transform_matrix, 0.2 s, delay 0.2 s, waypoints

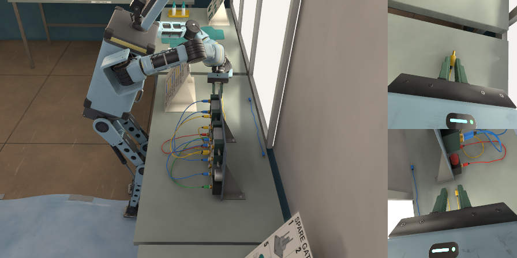R 498 -136 200, -3 -64 -77, -100 5 0, 26. L 569 342 39, 2 65 -76, 100 -4 0, 12. Base. Camera 335 -1764 1218, 2 80 -61, 100 -1 1
right matrix: -0.041 -0.999 -0.028 0.498 -0.767 0.049 -0.640 -0.136 0.641 -0.005 -0.768 0.200; gripper: 0.026
left matrix: 0.034 0.999 0.024 0.569 0.759 -0.042 0.650 0.342 0.651 -0.004 -0.759 0.039; gripper: 0.012
base: 0.000 0.000 0.000

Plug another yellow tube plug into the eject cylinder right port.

right matrix: -0.038 -0.999 -0.021 0.502 -0.770 0.043 -0.637 -0.117 0.637 -0.008 -0.770 0.112
left matrix: 0.040 0.999 0.027 0.546 0.759 -0.048 0.649 0.366 0.650 -0.005 -0.760 0.043; gripper: 0.000
